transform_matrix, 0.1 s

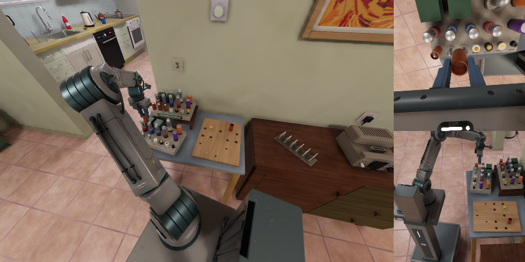R 484 -378 229, 0 0 -100, -100 -5 0, 27. Base. Head -67 47. Camera -45 77 772, 27 -63 -73, -92 -40 0
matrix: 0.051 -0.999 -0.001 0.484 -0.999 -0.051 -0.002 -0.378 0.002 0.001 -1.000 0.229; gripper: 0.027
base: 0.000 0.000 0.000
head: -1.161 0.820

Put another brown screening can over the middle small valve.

matrix: 0.051 -0.999 0.001 0.509 -0.999 -0.051 -0.002 -0.351 0.002 -0.001 -1.000 0.204; gripper: 0.000
head: -1.160 0.820
